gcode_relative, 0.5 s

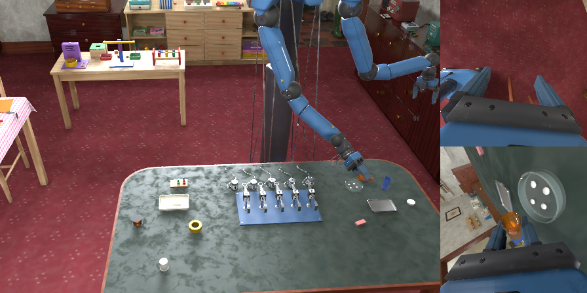R 583 103 54, 85 22 -47, -50 9 -86, 33. L 236 689 188, 5 12 -99, 93 36 9, 94. Base. Camera 1718 -1010 1257, -77 27 -58, 33 94 1

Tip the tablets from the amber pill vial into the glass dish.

T1 G91 G1 X4.5 Y-6.7 Z-0.4 A16.9 B4.6 C-8.2 S23.6
